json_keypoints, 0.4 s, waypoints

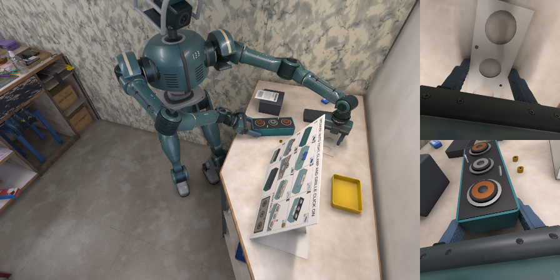R 328 268 18, 36 81 -46, 91 -41 0, 80. L 538 533 12, 1 -1 -100, 81 59 0, 69. Base. Camera 987 -227 830, -63 23 -74, 40 91 -6
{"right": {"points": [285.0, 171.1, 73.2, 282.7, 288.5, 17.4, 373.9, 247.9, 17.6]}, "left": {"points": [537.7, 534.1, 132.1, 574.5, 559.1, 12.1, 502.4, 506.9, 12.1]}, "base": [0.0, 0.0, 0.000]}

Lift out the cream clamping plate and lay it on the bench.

{"right": {"points": [285.9, 170.9, 71.6, 288.4, 286.6, 16.6, 370.4, 250.0, 16.7]}, "left": {"points": [537.7, 534.4, 130.1, 580.1, 563.2, 10.0, 496.6, 502.9, 10.3]}, "base": [0.1, -0.1, 0.000]}
